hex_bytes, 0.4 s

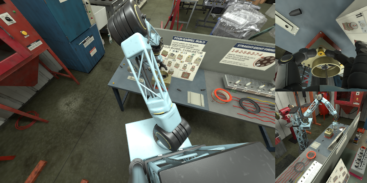R 182 673 694, 11 98 -15, 92 -4 40, 23, tips 0 -25 157, 30 111 167, 0 21 160, -30 111 168. Base. Camera 1615, 0 83 55, 100 0 0

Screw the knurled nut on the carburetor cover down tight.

88F7FF7D371C9FE83ED9E80080E7FF8008687B580080080080087779E800800800
